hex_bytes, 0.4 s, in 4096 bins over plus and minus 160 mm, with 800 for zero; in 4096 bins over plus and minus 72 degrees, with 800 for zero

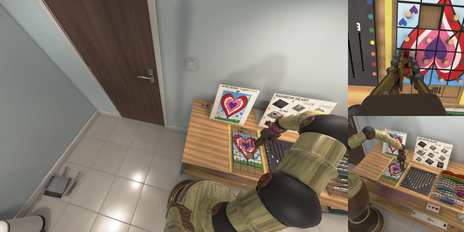R 651 875 332, -2 100 -7, -99 -1 13, 9. Base. Camera 905, 0 83 56, 100 0 0

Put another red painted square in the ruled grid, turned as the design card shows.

7FD8088427FD80280ECBD800800800
